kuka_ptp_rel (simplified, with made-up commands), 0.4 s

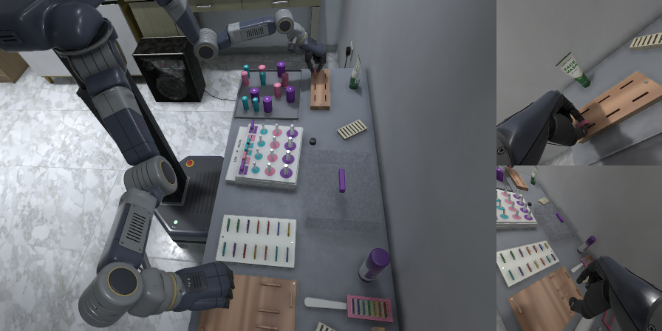R joints 62 60 15 53 26 -112 -83, 372 -632 246, 0 0 -100, 92 40 0, 17, tips 15 24 124, 15 69 126, 6 44 74, -10 40 66, -21 39 60. L joints 13 25 -5 70 9 -57 -10, 605 265 60, 4 0 -100, -100 0 -4, 0, tips 15 -36 125, 16 -56 126, 6 -44 74, -10 -41 66, -21 -39 59. Torso joints 635. Base. Camera 529 -756 881, -15 55 -82, 99 9 -12

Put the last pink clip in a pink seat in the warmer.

R: GRIP(17.3)
L: PTP_REL {A1 -0.04, A2 0.75, A3 0.06, A4 3.58, A5 -0.33, A6 -4.27, A7 0.70}
L: GRIP(0.2)
L: SET_thumb({thumb_x 0.4, thumb_y -5.2, thumb_z -2.6})
L: SET_index({index_x 0.1, index_y 6.2, index_z -2.1})
L: SET_middle({middle_x 0.0, middle_y -0.1, middle_z -3.7})
L: SET_ring({ring_x 0.1, ring_y 0.0, ring_z -4.7})
L: SET_little({little_x 0.8, little_y -0.5, little_z -3.6})
